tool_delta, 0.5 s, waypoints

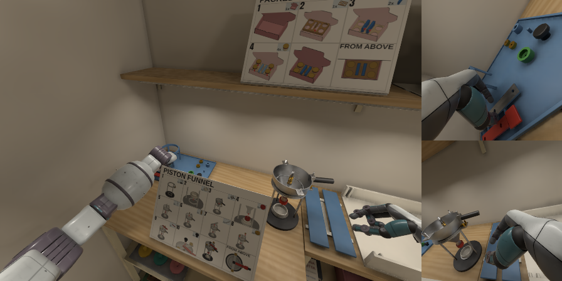R 492 521 330, -68 65 35, 46 0 89, 10, tips 21 37 153, 23 80 154, 8 54 93. L -271 659 754, -43 88 21, -35 5 -94, 14, tips 20 -34 153, 23 -82 155, 9 -55 93. Base. Camera 696, 0 52 85, 100 0 0

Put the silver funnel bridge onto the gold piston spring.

R500501501500500500501t500500500i500500500m500500500 L502500507t505500500i500500500m500500500 B500500500
